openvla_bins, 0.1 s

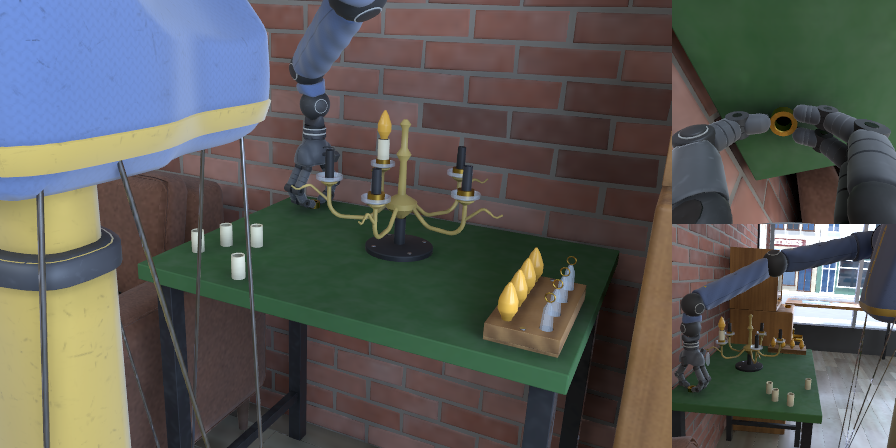R -59 -53 1778, -2 95 32, -74 20 -65, 26, tips 0 -28 159, 15 20 161, -15 22 160. Base. Camera 520, 2 -95 -32

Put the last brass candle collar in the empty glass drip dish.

128 128 128 128 128 128 17 128 130 128 128 127 127 128 128 128 128 128 128
